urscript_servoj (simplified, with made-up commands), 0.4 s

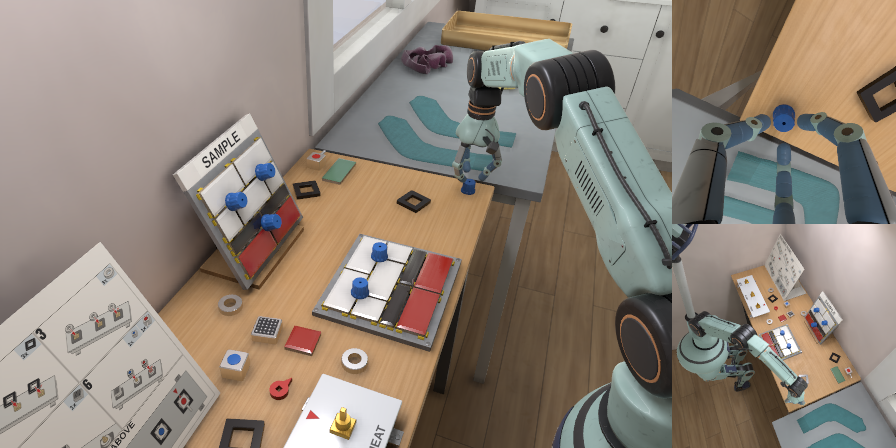R joints 60 53 55 10 68 -64, 308 -574 51, 0 1 -100, 100 1 0, 36, tips 0 -26 147, 23 13 147, -23 13 147. Torso joints 172. Base. Camera 174 550 732, 31 -73 -61, -92 -39 -1
servoj([1.0522, 0.9212, 0.9532, 0.1816, 1.1838, -1.1198])
rq_move(190)
set_thumb([0.000, -0.026, 0.147])
set_index([0.023, 0.013, 0.147])
set_middle([-0.023, 0.013, 0.147])
set_torso([0.172])
set_base([0.000, 0.000, 0.0000])

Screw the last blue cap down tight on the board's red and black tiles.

servoj([1.0504, 0.9229, 0.9597, 0.1817, 1.1746, -1.1178])
rq_move(188)
set_thumb([0.000, -0.027, 0.147])
set_base([0.000, 0.000, 0.0001])
